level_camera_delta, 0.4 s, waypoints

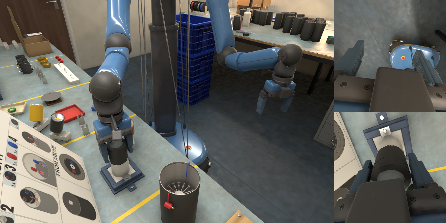R -154 458 460, 0 100 -1, 85 1 53, 67. L 421 467 708, 0 100 0, -99 0 -13, 94. Base. Camera 560, 0 56 83, 100 1 0

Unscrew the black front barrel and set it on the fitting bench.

R500499500501498500479 B500500500
